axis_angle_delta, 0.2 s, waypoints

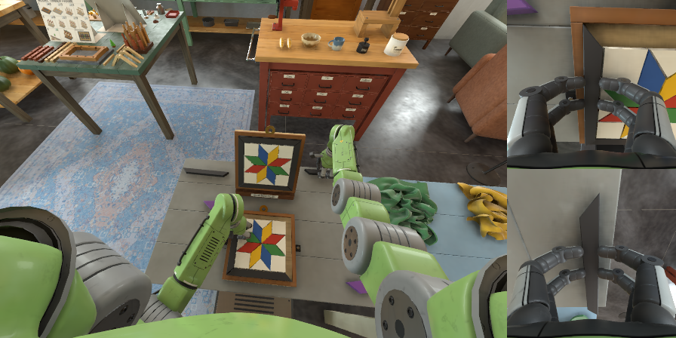R 638 -280 15, 0 0 -100, 100 2 0, 17, tips 19 -18 131, 18 16 131, -18 16 131, -18 -17 131. L 309 96 29, 0 0 -100, 0 -100 0, 17, tips 19 17 130, 18 -16 131, -18 -16 131, -18 17 131. Base. Camera 104 6 797, 55 5 -83, 9 -100 0

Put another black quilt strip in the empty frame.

right position: -0.3 -0.2 2.0; rotation: -0.12 0.01 0.99 1.7; gripper: 0.3; thumb: 0.0 0.5 -0.2; index: 0.0 -1.0 -0.4; middle: 0.0 -0.9 -0.4; ring: 0.0 1.0 -0.5
left position: 0.0 0.0 0.2; gripper: 1.9; thumb: 0.0 0.1 0.0; index: 0.0 -0.2 0.0; middle: 0.0 -0.1 0.0; ring: 0.0 0.1 0.0
base: 0.0 0.0 0.0
